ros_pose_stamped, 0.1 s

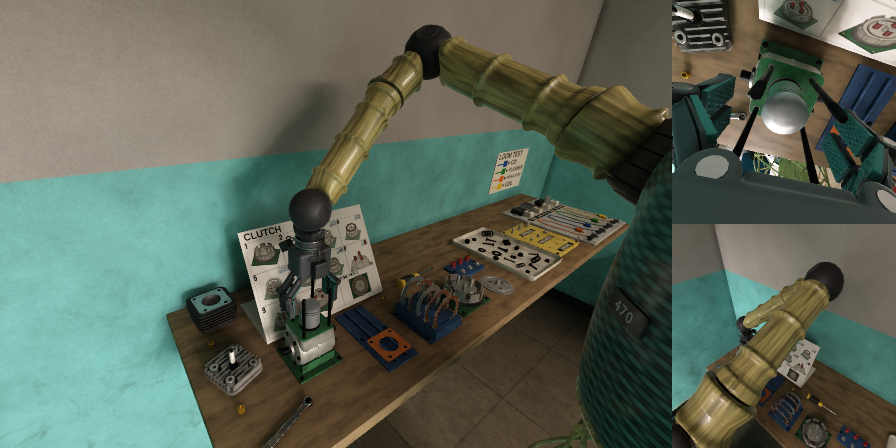R 640 -219 170, 1 0 -100, -64 -77 0, 102. Base. Camera 453 347 642, 21 -89 -41, -97 -24 4
pose: {position: {x: 0.6404, y: -0.2190, z: 0.1697}, orientation: {x: -0.941, y: 0.337, z: -0.003, w: 0.001}}
gripper: {position: 0.1017}
base: {forward: 0.0000, left: 0.0000, turn_left: 0.000}

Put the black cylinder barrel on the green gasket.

pose: {position: {x: 0.6466, y: -0.2196, z: 0.2234}, orientation: {x: -0.934, y: 0.358, z: -0.003, w: 0.001}}
